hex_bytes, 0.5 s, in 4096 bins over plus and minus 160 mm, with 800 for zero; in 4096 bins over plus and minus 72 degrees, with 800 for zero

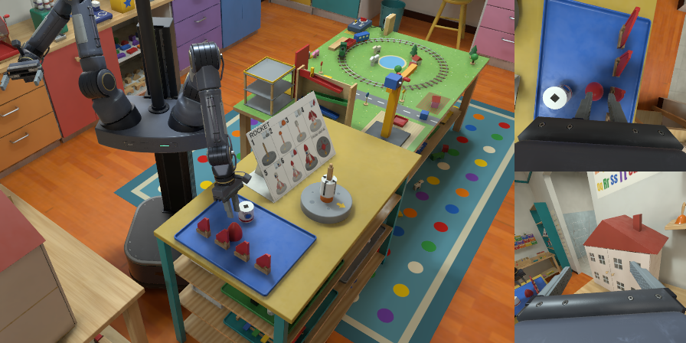R -860 898 1532, 13 7 -99, -99 10 -13, 110. L -77 1189 1175, 18 96 -21, -55 -7 -83, 29. Base. Camera 1328, 0 65 76, 100 0 0

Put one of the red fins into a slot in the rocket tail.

800800800800800800000675A6C8848537BE87DBD9800800800
